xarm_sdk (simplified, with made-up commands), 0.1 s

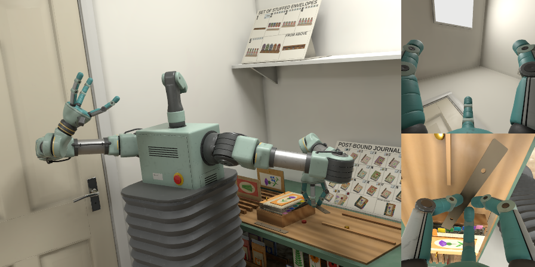R 370 -354 115, 1 1 -100, -80 60 0, 14, tips 0 -18 145, 10 8 143, -10 8 143. L -264 77 680, 53 -39 75, 43 -64 -64, 142, tips 0 82 147, 71 -41 147, -71 -41 147. Base. Camera -1237 -1199 756, 74 64 -17, 64 -76 -11
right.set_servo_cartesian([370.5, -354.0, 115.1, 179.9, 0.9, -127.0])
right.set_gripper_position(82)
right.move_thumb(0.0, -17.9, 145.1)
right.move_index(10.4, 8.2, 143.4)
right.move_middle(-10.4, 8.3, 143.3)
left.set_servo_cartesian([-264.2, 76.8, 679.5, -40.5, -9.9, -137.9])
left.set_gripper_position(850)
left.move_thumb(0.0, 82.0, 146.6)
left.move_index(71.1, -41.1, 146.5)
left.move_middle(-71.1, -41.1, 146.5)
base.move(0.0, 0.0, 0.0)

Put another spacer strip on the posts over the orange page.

right.set_servo_cartesian([396.3, -286.5, 119.8, 179.6, 0.3, -148.5])
right.set_gripper_position(3)
right.move_thumb(0.0, -13.9, 143.4)
right.move_index(10.2, 5.7, 142.8)
right.move_middle(-9.4, 5.4, 142.3)
left.set_servo_cartesian([-263.1, 77.4, 679.8, -40.5, -10.0, -137.9])
